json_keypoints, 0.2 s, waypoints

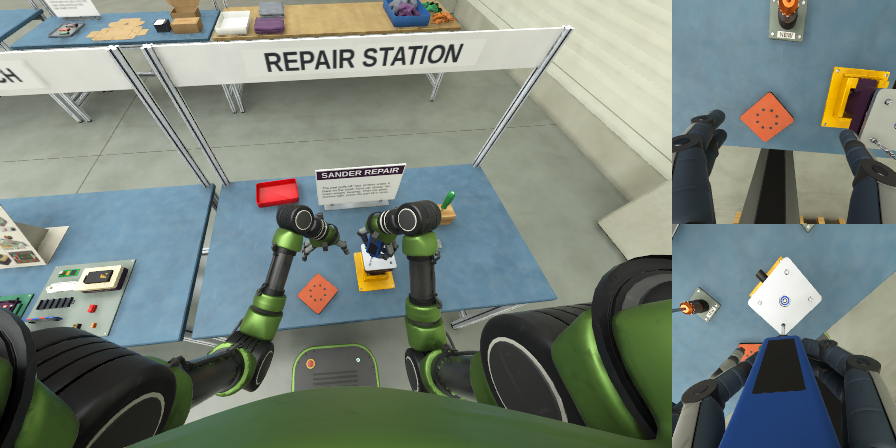R 416 -148 282, -2 1 -100, -62 -78 1, 35, tips 0 -27 144, 12 25 145, -12 25 146. L 443 7 210, 0 0 -100, 3 -100 0, 126, tips 0 72 146, 12 -71 147, -12 -71 147. Base. Head -4 58. Camera 100 -5 944, 53 -4 -85, -7 -100 0
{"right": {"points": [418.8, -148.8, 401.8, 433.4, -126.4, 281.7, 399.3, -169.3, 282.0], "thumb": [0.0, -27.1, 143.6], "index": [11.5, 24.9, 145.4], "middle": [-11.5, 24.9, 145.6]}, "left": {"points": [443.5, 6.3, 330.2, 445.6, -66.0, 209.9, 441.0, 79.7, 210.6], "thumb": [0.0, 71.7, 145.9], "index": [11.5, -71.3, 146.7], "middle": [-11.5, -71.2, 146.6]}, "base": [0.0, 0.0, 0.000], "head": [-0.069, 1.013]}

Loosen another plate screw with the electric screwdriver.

{"right": {"points": [418.1, -149.2, 398.2, 429.9, -133.8, 278.1, 401.3, -161.9, 278.4], "thumb": [0.0, 14.3, 121.0], "index": [11.5, -7.9, 130.7], "middle": [-11.5, -7.9, 130.8]}, "left": {"points": [444.0, 6.1, 330.0, 446.0, -66.0, 209.6, 441.5, 79.4, 210.4], "thumb": [0.0, 72.0, 145.8], "index": [11.5, -70.7, 146.7], "middle": [-11.5, -70.7, 146.6]}, "base": [0.0, 0.1, 0.000], "head": [-0.070, 1.013]}
